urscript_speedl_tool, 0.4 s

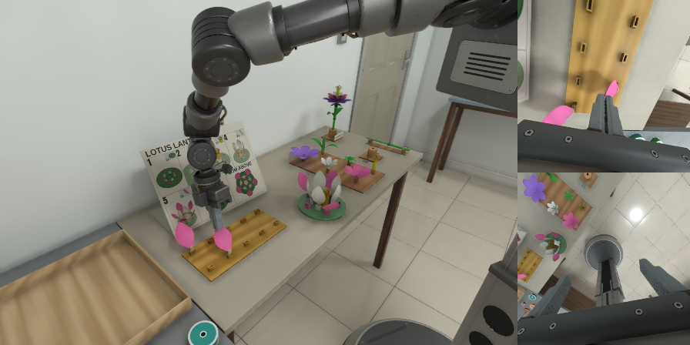R 594 9 928, 0 100 0, 99 0 16, 110. L -111 526 651, 14 98 -14, 71 -20 -67, 1. Base. Camera 623, 0 49 87, 100 0 0

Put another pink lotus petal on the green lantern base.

speedl(in_tool([0.000, 0.000, 0.000, 0.00, 0.00, 0.00]), a=5) # right
rq_move(0) # right
speedl(in_tool([0.003, 0.009, -0.049, 0.00, 0.00, 0.00]), a=5) # left
rq_move(255) # left
set_base([0.000, 0.000, 0.000])
